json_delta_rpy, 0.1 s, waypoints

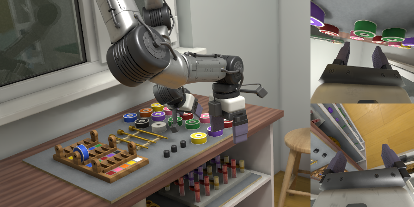R 329 -118 147, 0 0 -100, 64 -77 1, 94. L 160 256 74, 28 71 -64, -93 36 0, 60. Camera 453 -1286 628, -25 92 -31, 97 23 -10

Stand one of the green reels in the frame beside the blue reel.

{"right": {"rotation": {"roll": 0.0, "pitch": 0.0, "yaw": -0.4}}, "left": {"position": {"x": -1.1, "y": -0.4, "z": -25.8}, "rotation": {"roll": -0.3, "pitch": 0.0, "yaw": 0.0}}}
